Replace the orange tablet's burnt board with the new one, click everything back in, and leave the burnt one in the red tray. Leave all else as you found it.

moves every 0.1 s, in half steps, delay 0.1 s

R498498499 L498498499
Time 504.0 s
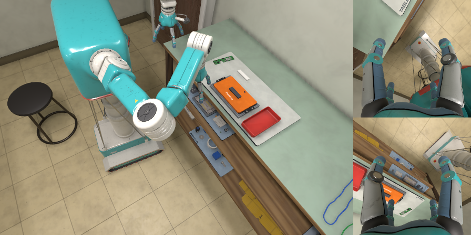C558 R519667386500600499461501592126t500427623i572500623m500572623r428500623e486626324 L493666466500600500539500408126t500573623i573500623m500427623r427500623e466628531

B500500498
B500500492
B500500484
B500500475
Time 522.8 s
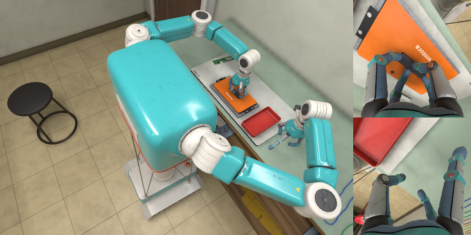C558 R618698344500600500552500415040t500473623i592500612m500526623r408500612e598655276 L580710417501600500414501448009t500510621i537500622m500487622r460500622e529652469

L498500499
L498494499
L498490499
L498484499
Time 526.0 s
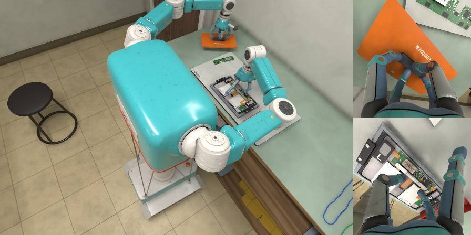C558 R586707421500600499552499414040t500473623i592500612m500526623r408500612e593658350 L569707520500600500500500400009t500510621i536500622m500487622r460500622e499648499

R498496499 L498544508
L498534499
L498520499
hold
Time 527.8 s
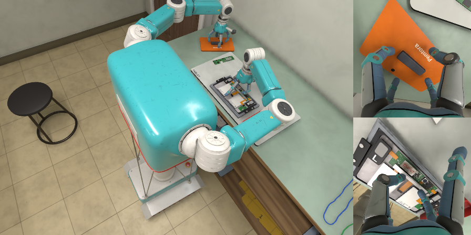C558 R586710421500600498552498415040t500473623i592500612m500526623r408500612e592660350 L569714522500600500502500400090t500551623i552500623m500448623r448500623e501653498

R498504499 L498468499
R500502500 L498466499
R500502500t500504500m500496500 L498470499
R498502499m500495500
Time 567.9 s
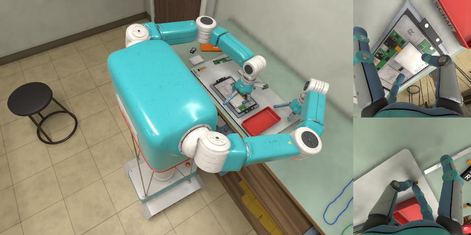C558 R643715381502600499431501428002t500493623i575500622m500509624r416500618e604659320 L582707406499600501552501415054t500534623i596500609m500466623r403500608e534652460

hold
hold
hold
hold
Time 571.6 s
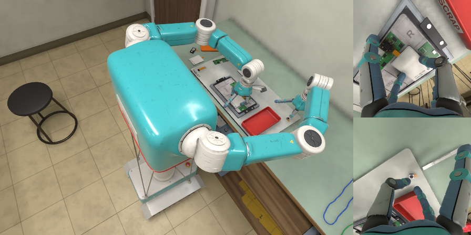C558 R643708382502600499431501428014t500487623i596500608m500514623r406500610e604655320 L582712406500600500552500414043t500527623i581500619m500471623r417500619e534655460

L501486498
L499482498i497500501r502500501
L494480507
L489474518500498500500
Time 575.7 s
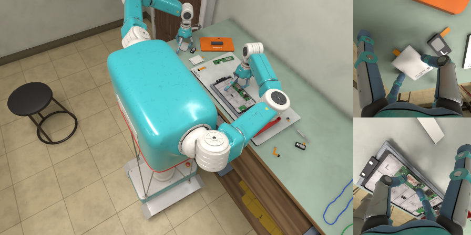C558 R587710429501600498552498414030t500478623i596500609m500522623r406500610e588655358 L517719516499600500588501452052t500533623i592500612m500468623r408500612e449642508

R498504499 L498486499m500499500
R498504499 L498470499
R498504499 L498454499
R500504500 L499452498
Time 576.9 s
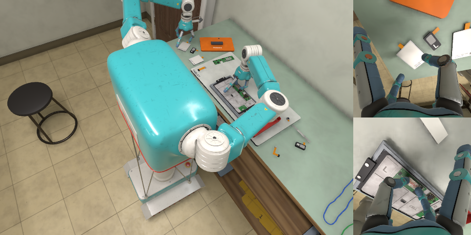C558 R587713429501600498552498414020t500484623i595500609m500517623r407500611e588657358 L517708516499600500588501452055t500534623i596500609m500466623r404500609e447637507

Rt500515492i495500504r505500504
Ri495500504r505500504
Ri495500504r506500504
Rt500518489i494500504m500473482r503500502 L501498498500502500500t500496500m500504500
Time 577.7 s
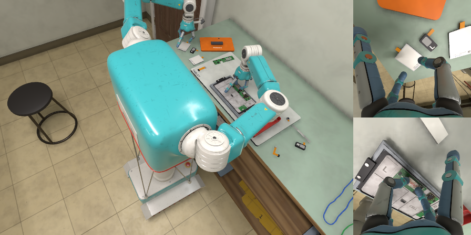C558 R587713429501600498552498414020t500484623i585500618m500517623r416500618e588657358 L520708515499600500582501443034t500524623i596500609m500476623r404500609e449638508

R500490500i499500501r505500503 L534496481500536500500t500491496i499500501m500514494r501500501
R500488500 L534498481501538498500t500481490i497500503m500526485r503500502
R500484500i501500500 L536498483501538498500t500499500i501500499m500502500r499500499
R500478500 L536496483498536499500t500509505i502500498m500487506r498500498
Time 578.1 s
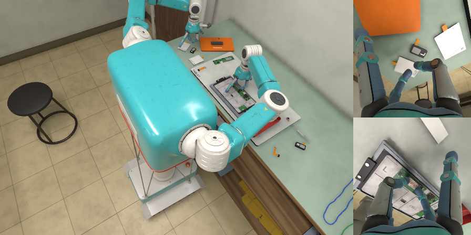C558 R587712429501600498552498414020t500484622i584500618m500517623r421500621e588657358 L528708511500600501563501423001t500510616i594500611m500495614r407500611e456641509

R500478494500504500500 L534498481498536499500
R503476488500508500500 L534498481500536500500m500490504e533504501
R510482478500518500500 L536496481500538500500r499500499
R515490467500528500500 L536496481501538498500
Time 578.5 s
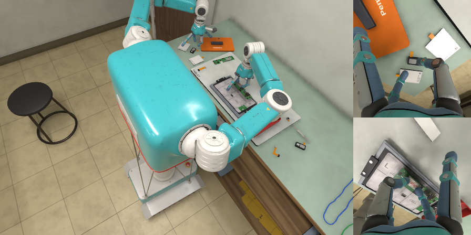C558 R587708427501600498548498412020t500484622i583500619m500517623r422500621e589655357 L536708508500600500540500408030t500522623i596500609m500479623r404500609e463643509

R517496461499534502500 L536498483501536498500
R520496460499536502500 L536496483500536500500
R520498460500534500500 L536496483500536500500
R520498460500534500500e518512464 L534498481501536498500
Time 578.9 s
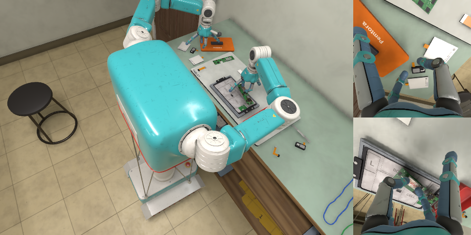C558 R592707419500600498524498403020t500484622i583500619m500517623r422500621e594655349 L544707504500600500512500401030t500522623i596500609m500478623r404500608e471645509

R520498460500536500500e517514461 L534498482501536498500
R520496460500536500500 L536498483500538500500
R520498460500534500500 L536498481500538500500
R519496462500534500500 L536496481500536500500
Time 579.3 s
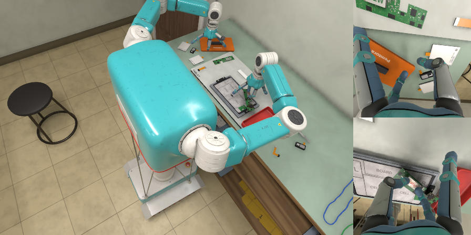C558 R596707410500600498497498400020t500484622i583500619m500517623r422500621e598658340 L552708500500600500484500401030t500522623i596500609m500478623r404500608e479647507

R520496460500534500500 L534496482501536498500
R520496460500534500500 L534496482501536498500
R520498460500536500500 L536496483500536500500
R520498460500536500500 L536498481500538500500
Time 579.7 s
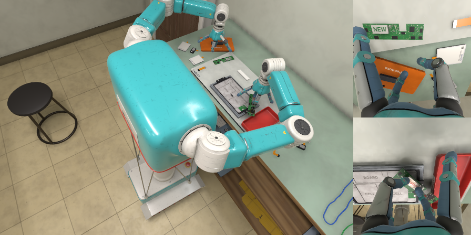C558 R601707402500600499471499404020t500484622i583500619m500517623r422500621e601658332 L560707496501600500457500410030t500522623i596500609m500478623r404500608e487649505

R520496460500534500500 L534498481501538498500
R519496462500534500500 L534496482501536498500
R519498462498536499500 L536496483500536500500
R520498460498536499500 L536498481502536501500
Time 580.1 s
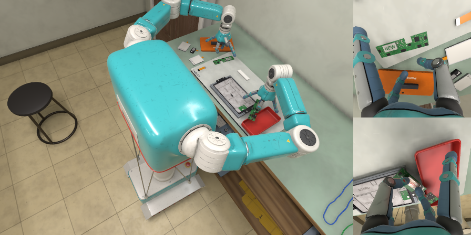C558 R606707393499600499446499416020t500484622i583500619m500517623r422500621e603659323 L569708493501600500434501425030t500522623i596500609m500478623r404500608e495650501

R520498460499534502500 L536498481502536499500
R520496460499534502500 L534496482501536498500
R519496462500534500500 L534496482500538500500
R519498462500532500500 L534496482500536500500
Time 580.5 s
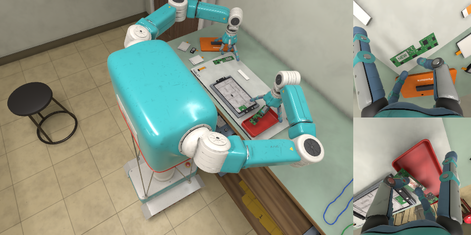C558 R610707385499600499426498433020t500484622i583500619m500517623r422500621e604659315 L577708489501600500415501447030t500522623i596500609m500478623r404500608e503650497

R515498469500526500500 L527498487501528498500
R508496477500518500500 L519498491501520498500
R503496490500510500500 L509496496500510500500
L501496496
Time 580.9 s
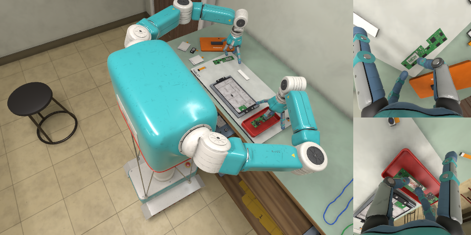C558 R613707379498600499415498447020t500484622i583500619m500517623r422500621e605660308 L583708486502600500407502464030t500522623i596500609m500478623r404500608e509651493

hold
hold
hold
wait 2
R499510498498500501500t500527480m500461467 L498512501
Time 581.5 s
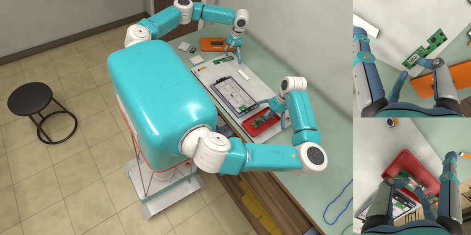C558 R613707379498600499415498447020t500484622i583500619m500517623r422500621e605660308 L583708486501600500407501464030t500522623i596500609m500478623r404500608e510650492

R497524495495498503500t500524484m500465473 L498526501501500498500
R499532498t500521487m500468477 L496530501
R498530499t500519488m500470479 L496526501
R496524499t500518489m500472481 L496520499
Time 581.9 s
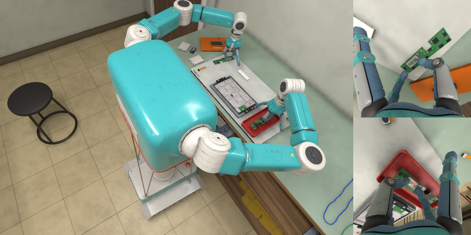C558 R613712378497600497415496447020t500484622i583500619m500518623r422500621e604662309 L582712487502600500407502464030t500522623i596500609m500478623r404500608e509653492

R498514499t500517490m500473483 L499514498t500495500m500504500
R498508499t500516491m500474484 L500508500m500505500
Rm500475484 L500504500t500494500m500505500
Rt500515492m500475485 Lt500494500m500506500
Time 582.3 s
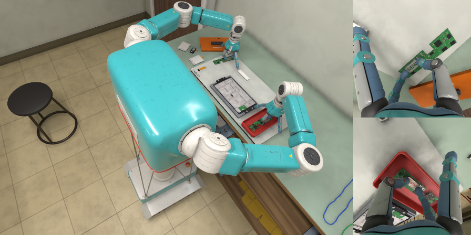C558 R614715378497600498415496447020t500484622i583500619m500517623r420500620e604663308 L582716487502600501407502464025t500519623i596500609m500481623r404500608e509655492

Rm500476485r502500501 L498502499t500496498m500505498
Lt500489495i497500503m500515493r503500503
Rm500476486 Lt500484491i495500504m500523487r505500504
Lt500482491i495500504m500525486r505500504
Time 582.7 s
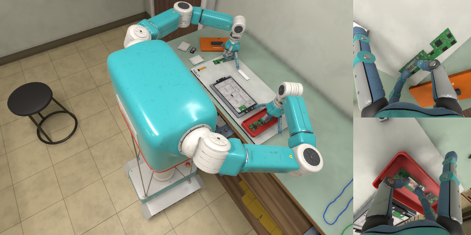C558 R614715378497600498415496447020t500484623i583500619m500517623r419500620e604664308 L582716487502600501407502464020t500516623i596500609m500483623r404500609e509655492

Rm500477486 Li495500504r505500504
Li495500504r505500504
Li495500504r505500504
Rt500514492r502500501 L498498499i494500504r506500504
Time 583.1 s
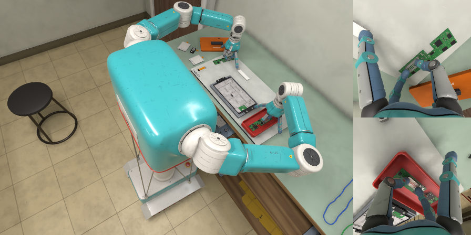C558 R614715378497600498415496447020t500484623i583500619m500517623r419500620e604664308 L582716487502600501407502464020t500516624i590500614m500483624r410500614e509655492

R496500499t500510495i504500497m500483491r498500499 L498474499i495500503r506500504
R496498499t500501498i507500495m500495496r493500495 L499450498498496499500
R496496499t500495500i512500491m500504499r488500491 L500446485498486499500i496500502r504500503
R496494499t500494500m500505500r487500490 L500460471500476500500i496500502
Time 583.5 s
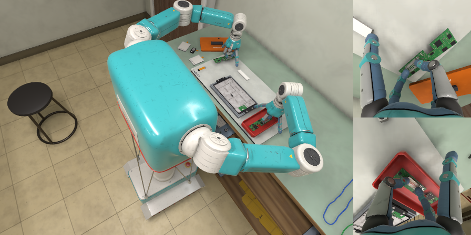C558 R614715378497600498415496447021t500483623i584500618m500517623r417500619e604664308 L582711486502600500407502463020t500515623i583500618m500482624r417500618e509652493

R498492499t500495501i507500494m500506501r490500492 L500478463500468500500i496500502r501500500
R501492498t500498501i503500497m500503501r495500496 L501492459500464500500i496500502r497500498
R500490500i503500497 L502498457499464502500
R498486499 L502498457499464502500i497500501
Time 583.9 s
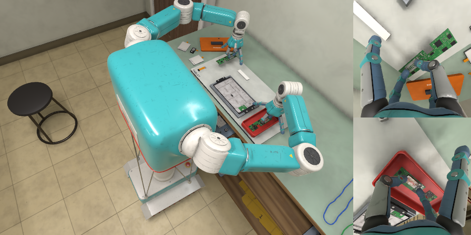C558 R613715378497600497416496447031t500478623i594500610m500522623r405500609e604663309 L583706479502600500418502443020t500515623i579500620m500482624r419500620e510650492

R498478499 L502498457500462500500
R499472498 L501498459500462500500
R498472499 L502498457500464500500
R498476499 L502498457500464500500
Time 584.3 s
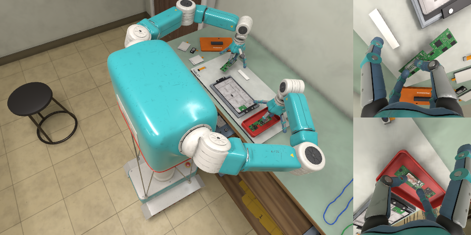C558 R613711378497600497415496447031t500478623i596500608m500522623r404500608e604661309 L583707470501600500437501423020t500515623i576500621m500482624r417500619e513651490

R498484499 L501496459500462500500
L502496457500462500500
L502498457500464500500
L502498457500464500500
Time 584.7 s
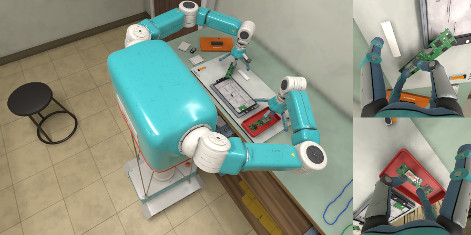C558 R613708378497600497415496447031t500478623i596500608m500522623r404500608e605660309 L584707461501600501461501408020t500515623i576500621m500482624r417500619e516651487

L501498459500462500500
L502498457500462500500
L500498456500464500500
L500496456500464500500
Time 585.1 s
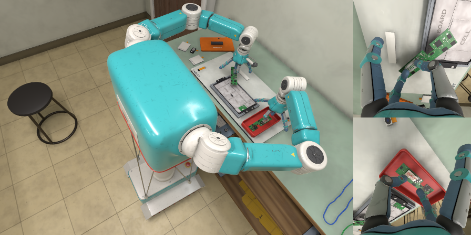C558 R613708378497600497415496447031t500478623i596500608m500522623r404500608e605660309 L585707451501600501488501401020t500515623i576500621m500482624r417500619e520652483

L501496459500462500500
L502496457500462500500
L502498457500464500500
L502498457500464500500
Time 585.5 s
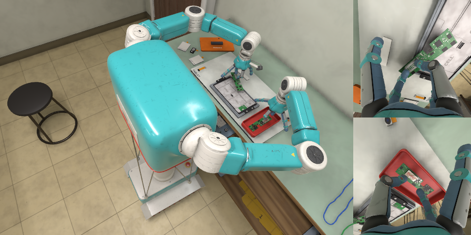C558 R613708378497600497415496447031t500478623i596500608m500522623r404500608e605660309 L585707442500600501516501401020t500515623i576500621m500482624r417500619e523652479

L501498459500462500500
L501498461500464500500
L501498467500472500500
L500496477500480500500
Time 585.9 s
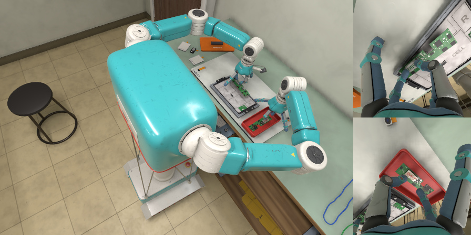C558 R613708378497600497415496447031t500478623i596500608m500522623r404500608e605660309 L586707433500600501543501410020t500515623i576500621m500482624r417500619e527653474

L499496487500490500500
hold
hold
hold
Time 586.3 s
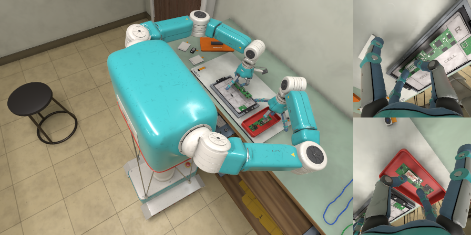C558 R613708378497600497415496447031t500478623i596500608m500522623r404500608e605660309 L586707430499600501551501414020t500515623i576500621m500482624r417500619e528653472

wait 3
R520496502501496498500t500505500m500495500 L499510498502498501500
R545496504501490498500 L501524498506498502500
R568498509501486498500t500506500m500495500 L501524498
R582500510501482496500t500505500m500495500 L498516499
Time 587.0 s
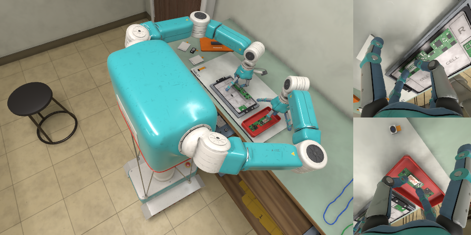C558 R618708379498600497417496444025t500481623i596500608m500519623r404500608e605659310 L587710430499600503552503414020t500515623i576500621m500482624r417500619e528654471

R586498512502480494500t500502499m500497499 L498512501
R583500509502482494500t500507496i497500502m500489495r502500502 L498514499
R569500507501486496500t500503499i500500501m500497499r499500500 L498520499500500500500
R546498507501490498500t500507497i498500502m500491495r502500502 L498524501
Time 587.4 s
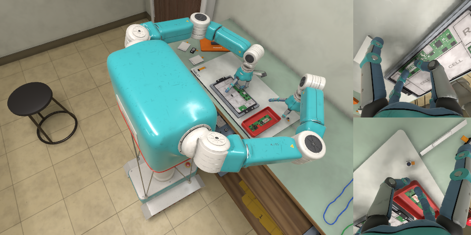C558 R636708381501600497426499433013t500487622i596500609m500513622r404500609e605656318 L587712430499600503551503414020t500515623i576500621m500482624r417500619e529655470

R524498505501494498500t500510495i497500503m500486492r505500504 L498526501
Rt500496502i501500499m500504502r499500499
Rt500499501i501500500m500501501r499500500
Rt500494503i503500498m500508505r497500497
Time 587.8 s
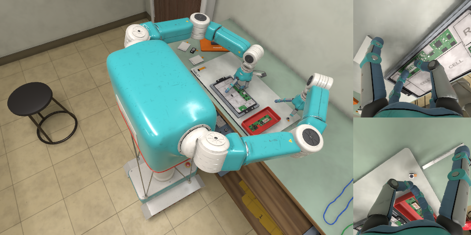C558 R643708382502600498429500429000t500493620i594500611m500505618r407500611e604655322 L587712430500600504551503414020t500515623i576500621m500481624r417500619e528655470

hold
Rr498500498
hold
hold
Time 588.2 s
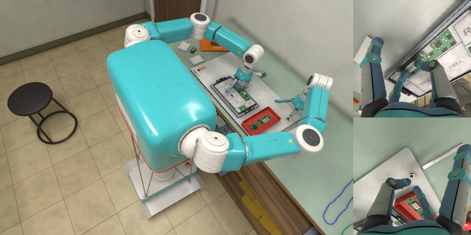C558 R643708382502600498429500429012t500487623i596500609m500512623r406500611e604655322 L587712430500600504551503414020t500515623i576500621m500481624r417500619e529655470

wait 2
R506500502 L498524501
hold
R503500503
hold
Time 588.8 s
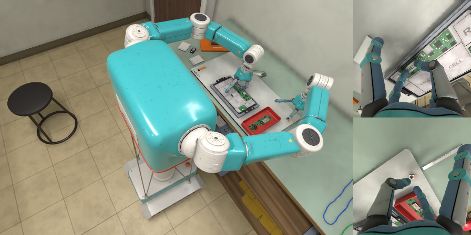C558 R643708382502600498429500429012t500487623i596500608m500513623r405500609e604655322 L587712430500600504551503414020t500515623i576500621m500481624r417500619e529655470

hold
L498514501t500484491
L498506501t500489493i504500498m500521489r496500497
R500498500 L498504501t500498497i513500493m500508495r491500493
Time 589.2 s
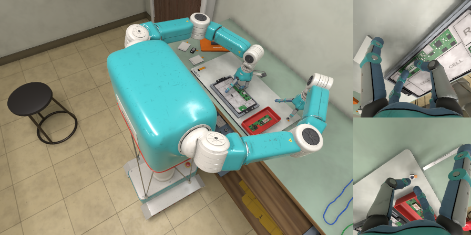C558 R643709382502600498429500429012t500487623i596500608m500513623r405500609e604656322 L587712430499600503551503414020t500515623i576500621m500482624r417500619e529655470

L498502501t500506500i515500491m500498499
L498500499t500507501i514500491m500496500
L498496499t500507501i510500493m500495500
Lt500507502i506500495
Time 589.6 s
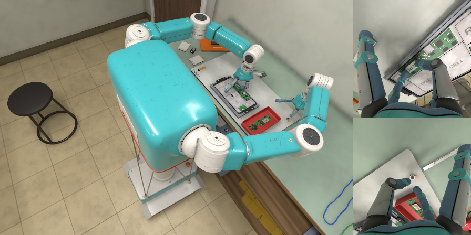C558 R643709382502600498429500429012t500487623i596500608m500513623r405500609e604655322 L586712430499600503551503414025t500518622i592500612m500480623r412500616e528655470

L499492498
L499488498t500500501i502500498
L496484501t500504500m500495501
L488476513500498500500t500510499m500488500
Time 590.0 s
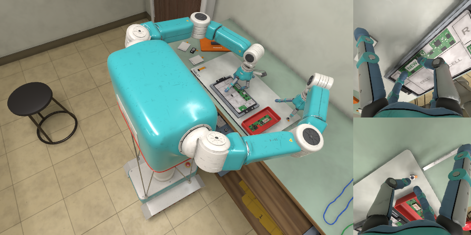C558 R643709382502600498429500429012t500487623i596500608m500513623r405500609e604655322 L586711430499600503551503414033t500524624i594500610m500477623r412500615e528655471

L475470528500496500500
L456480552500490500500m500493500
L440492573500486500500
L434498581498486499500
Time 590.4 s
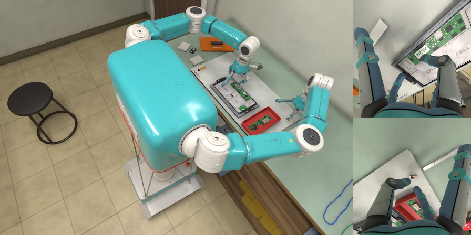C558 R643709382502600498429500429012t500487623i596500608m500513623r405500609e604655322 L580707438499600503556503417053t500533623i595500610m500467623r412500615e524652478

L434498581498486499500
L432498581500486500500
L432498579500486500500
L434498581500486500500
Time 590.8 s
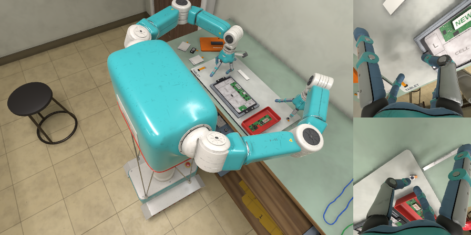C558 R643709382502600498429500429012t500487623i596500608m500513623r405500609e604655322 L565707457500600502564502424054t500534623i595500610m500467623r412500615e507652494

L434498581499486502500
L434496581499486502500
L434496581500484500500
L434498581498484499500
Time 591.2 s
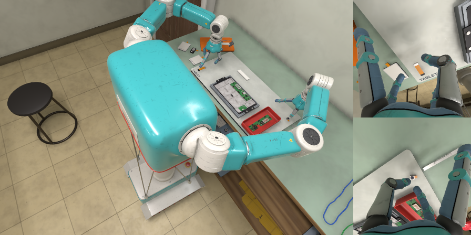C558 R643709382502600498429500429012t500487623i596500608m500513623r405500609e604655322 L551707475499600502572502431054t500534623i595500610m500467623r412500615e488650504

L434498579498486499500
L434498579500486500500
L434498581500486500500
L434498581500486500500
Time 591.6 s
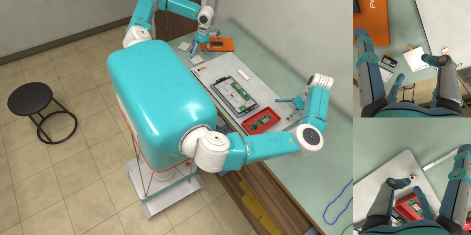C558 R643709382502600498429500429012t500487623i596500608m500513623r405500609e604655322 L536707492499600501580501440054t500534623i595500610m500467623r412500615e469646509

L434498581500486500500
L434498579500486500500
L440502575500486500500
L456514554500490500500
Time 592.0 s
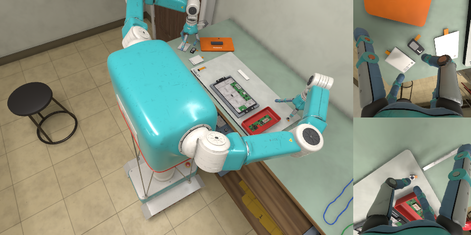C558 R643709382502600498429500429012t500487623i596500608m500513623r405500609e604655322 L522707510500600501586501449054t500534623i595500610m500467623r412500615e452640509

L475524530500494500500
L489518511
hold
hold
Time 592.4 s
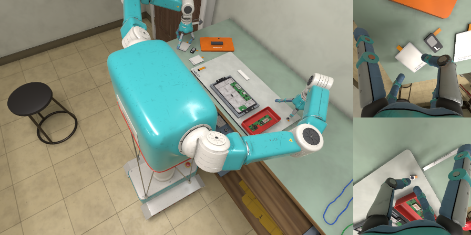C558 R643709382502600498429500429012t500487623i596500608m500513623r405500609e604655322 L517711516500600500588501452054t500534623i595500610m500467623r412500615e447640508

hold
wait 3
R498510499 L499512498
R498524499500502500500 L499524498
R500528500 L498528499
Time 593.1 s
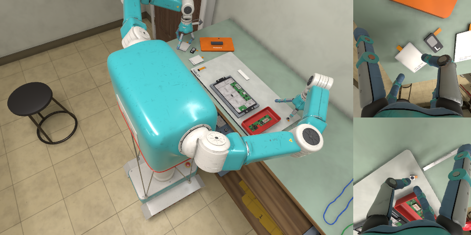C558 R643710382502600498429500429012t500487623i596500608m500513623r405500609e604656322 L517712516500600501588501452054t500534623i595500610m500467623r412500615e448640508

R500524500 L500524500
R499520498 L498520499
R499514498t500503500m500496500r499500499 L498514499t500497500i502500498m500504500r492500493
R498506499t500504500 L501508498t500496500m500505500
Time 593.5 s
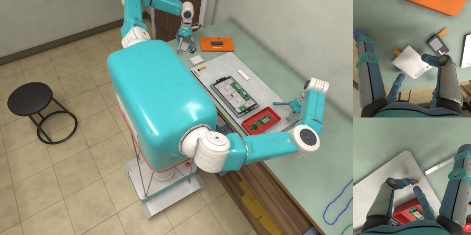C558 R644716382502600498429499430012t500487623i596500608m500513623r405500609e603659323 L517718516499600500588501452054t500534623i595500610m500467623r412500615e448643508

R498502499m500495500 Lt500496500m500505500
R498500499t500504500m500495500 L498500499t500496500m500505500
R500500500t500504500m500496500 Lt500496500m500505500
R500502500t500504500m500496500 Lt500496501m500505500
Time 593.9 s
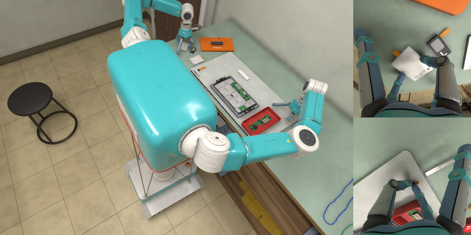C558 R643717382502600498429500430003t500491623i596500608m500507623r405500610e603659323 L517719516499600501588501452046t500529623i595500610m500470623r408500612e449644508

Rt500504500m500501500 Lt500495499i501500499m500510497r497500497
Rt500501499m500496498 Lt500489496i498500501m500519493r499500499
Rt500505496i497500502m500489494r501500500 Lt500484493i496500504m500525489r502500502
Rt500510493i495500504m500481488r503500502 Li495500504r504500503
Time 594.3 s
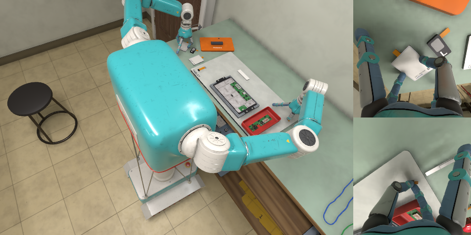C558 R644717382502600498429500430000t500495623i596500608m500507623r405500610e603659323 L517719516500600501588501452043t500528623i593500611m500471624r409500613e449643508

Rt500514491i495500504m500479485r505500504 Li495500503r504500503
Ri495500504r504500503 Li496500503r504500502
Ri495500504r503500502 Li495500503r503500502
R500498500i494500504r502500501 Li495500503r504500502
